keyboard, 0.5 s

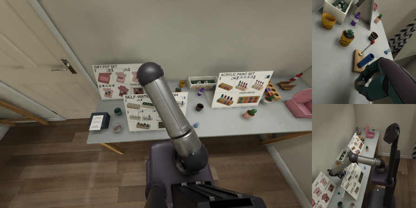R 18 700 550, 0 100 0, 96 0 -28, 8, tips 15 35 124, 24 56 125, 7 59 125, -10 42 56, -22 41 51. Base. Camera 1588, 0 84 55, 100 0 0

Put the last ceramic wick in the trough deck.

> d70 r84 w38 q19 x8
